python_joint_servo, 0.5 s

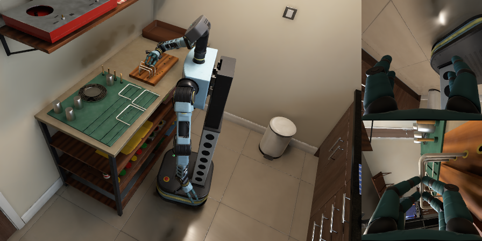R joints 44 67 -74 53 -7 89 -122, 454 -370 948, 22 96 -15, -4 -15 -99, 1, tips 18 -9 130, 19 8 130, -19 8 131, -19 -9 130. L joints -12 33 -76 43 -123 17 -21, -63 328 481, -31 -5 -95, 70 -68 -19, 112, tips 19 66 131, 19 -66 131, -19 -66 131, -19 66 131. Torso joints 746. Base. Camera -60 1267 2128, 9 -69 -72, -97 -23 10
right.servo_j([0.761, 1.165, -1.293, 0.919, -0.118, 1.558, -2.130])
right.gripper.move(0.001)
right.move_thumb(0.018, -0.009, 0.130)
right.move_index(0.019, 0.008, 0.130)
right.move_middle(-0.019, 0.008, 0.131)
right.move_ring(-0.019, -0.009, 0.130)
left.servo_j([-0.215, 0.574, -1.324, 0.753, -2.143, 0.292, -0.361])
left.gripper.move(0.112)
left.move_thumb(0.019, 0.066, 0.131)
left.move_index(0.019, -0.066, 0.131)
left.move_middle(-0.019, -0.066, 0.131)
left.move_ring(-0.019, 0.066, 0.131)
torso.move(0.746)
base.move(0.000, 0.000, 0.000)

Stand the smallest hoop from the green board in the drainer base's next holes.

right.gripper.move(0.026)
right.move_thumb(0.018, -0.021, 0.130)
right.move_index(0.019, 0.022, 0.131)
right.move_middle(-0.019, 0.021, 0.131)
right.move_ring(-0.019, -0.021, 0.131)
